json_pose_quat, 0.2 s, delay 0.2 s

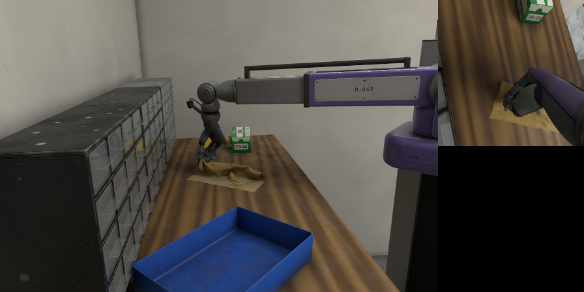R 315 -648 60, 56 -11 -82, -82 6 -56, 0, tips 16 40 123, 22 53 120, 4 49 124, -12 48 120, -28 50 106. Camera 1093 163 423, -70 -66 -28, -68 73 -3
{"arm": {"position": [0.315, -0.648, 0.060], "rotation": [0.177, -0.643, 0.707, -0.237], "gripper": 0.000, "thumb": [0.016, 0.040, 0.123], "index": [0.022, 0.053, 0.120], "middle": [0.004, 0.049, 0.124], "ring": [-0.012, 0.048, 0.120], "little": [-0.028, 0.050, 0.106]}}

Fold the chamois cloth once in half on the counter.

{"arm": {"position": [0.304, -0.653, 0.045], "rotation": [0.154, -0.658, 0.706, -0.212], "thumb": [0.017, 0.058, 0.115], "index": [0.021, 0.044, 0.117], "middle": [0.005, 0.043, 0.121], "ring": [-0.012, 0.049, 0.120], "little": [-0.028, 0.050, 0.107]}}
